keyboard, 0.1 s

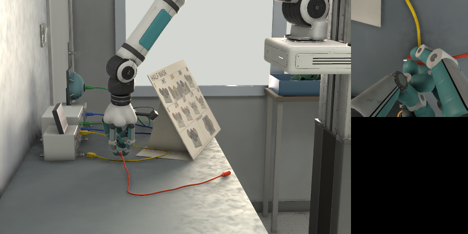R -165 476 1680, -5 98 17, -85 5 -52, 23, tips 0 32 91, 17 -7 150, 7 14 149, 8 -8 129, 18 4 106. Base. Camera 515, 0 22 98, 100 -1 0

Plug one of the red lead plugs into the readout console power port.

> a1 f4 w2
